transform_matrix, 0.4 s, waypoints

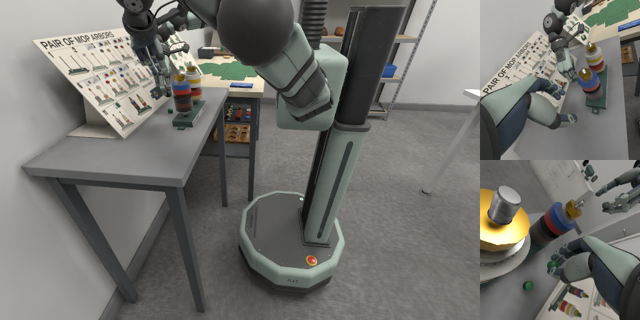R 508 21 911, 1 1 -100, -23 97 0, 11, tips 13 27 104, 21 50 105, 5 51 105, -8 34 48. L 446 174 1015, -16 -22 -96, -72 69 -4, 42, tips 13 -12 104, 20 -67 106, 5 -67 105, -8 -34 55. Base. Camera 174 743 1150, 9 -81 -57, -99 -11 0
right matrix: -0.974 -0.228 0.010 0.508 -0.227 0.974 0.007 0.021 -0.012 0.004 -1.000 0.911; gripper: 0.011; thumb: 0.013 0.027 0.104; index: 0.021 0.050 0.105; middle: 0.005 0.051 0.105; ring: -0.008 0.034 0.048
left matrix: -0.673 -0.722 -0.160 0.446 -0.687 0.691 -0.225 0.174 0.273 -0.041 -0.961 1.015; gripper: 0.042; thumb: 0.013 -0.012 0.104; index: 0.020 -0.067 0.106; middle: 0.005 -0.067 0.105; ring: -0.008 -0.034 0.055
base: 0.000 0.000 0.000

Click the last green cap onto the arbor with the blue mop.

right matrix: -0.996 0.091 0.011 0.495 0.091 0.996 0.002 0.006 -0.010 0.003 -1.000 0.958; gripper: 0.000; thumb: 0.014 0.036 0.102; index: 0.019 0.046 0.104; middle: 0.005 0.047 0.103; ring: -0.008 0.036 0.047
left matrix: -0.856 -0.495 -0.148 0.468 -0.474 0.867 -0.157 0.127 0.205 -0.064 -0.977 0.994; index: 0.020 -0.066 0.106; middle: 0.005 -0.066 0.105
